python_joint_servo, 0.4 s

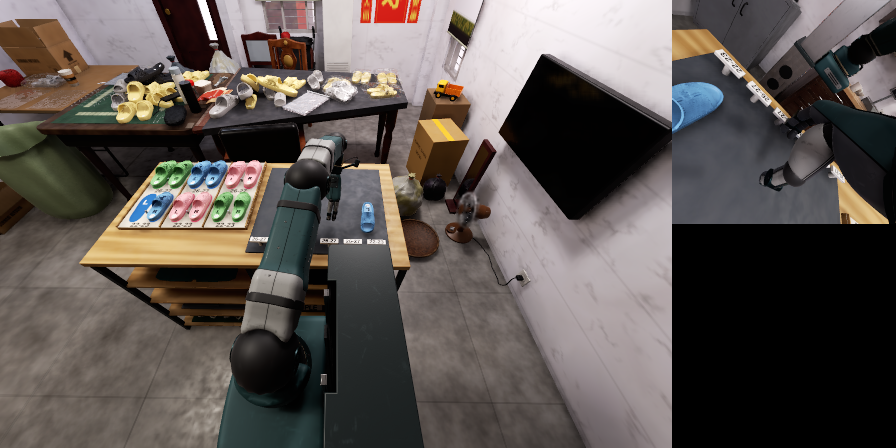R joints 100 63 51 105 171, -47 -530 85, 10 2 -99, 6 100 3, 68, tips 15 5 124, 21 88 126, 4 88 125. Torso joints 599. Base. Head -90 50. Camera -60 96 746, 0 -64 -77, -100 0 0
arm.servo_j([1.752, 1.106, 0.883, 1.830, 2.984])
arm.gripper.move(0.068)
arm.move_thumb(0.015, 0.005, 0.124)
arm.move_index(0.021, 0.088, 0.126)
arm.move_middle(0.004, 0.088, 0.125)
torso.move(0.599)
base.move(0.000, 0.000, 0.000)
head.move(-1.570, 0.872)

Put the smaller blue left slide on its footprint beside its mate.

arm.servo_j([1.751, 1.106, 0.885, 1.829, 2.986])
arm.move_index(0.021, 0.089, 0.126)
base.move(-0.088, 0.000, 0.005)
